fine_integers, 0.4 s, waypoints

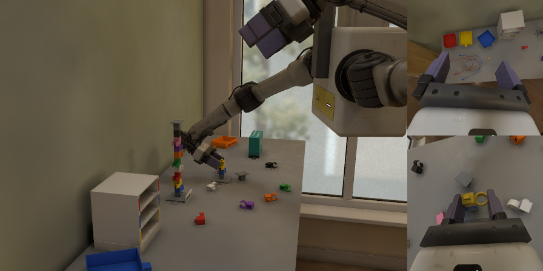R 374 -491 81, -84 21 -50, 24 97 0, 47. L 325 388 607, 76 -16 -63, -40 -88 -26, 94. Base. Camera 419 1217 643, 1 -97 -25, -100 -1 0
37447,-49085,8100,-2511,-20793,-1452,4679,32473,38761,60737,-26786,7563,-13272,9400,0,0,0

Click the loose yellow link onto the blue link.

37287,-48979,7439,-2499,-20795,-1461,3897,32458,38788,60744,-26785,7564,-13269,9400,8,21,1
